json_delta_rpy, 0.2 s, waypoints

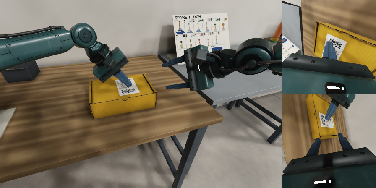R 506 -71 160, 49 71 -50, 54 20 82, 60. L 547 66 105, 18 -54 -82, -27 77 -57, 0. Base. Head 2 36. Camera 117 3 370, 81 3 -59, 4 -100 0

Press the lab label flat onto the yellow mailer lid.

{"right": {"position": {"x": 0.1, "y": -0.3, "z": 0.0}}, "left": {"position": {"x": -4.2, "y": 7.8, "z": 5.7}, "rotation": {"roll": 0.2, "pitch": 0.0, "yaw": 0.0}}, "base": {"forward": 0.1, "left": 0.3, "turn_left": 0.0}}
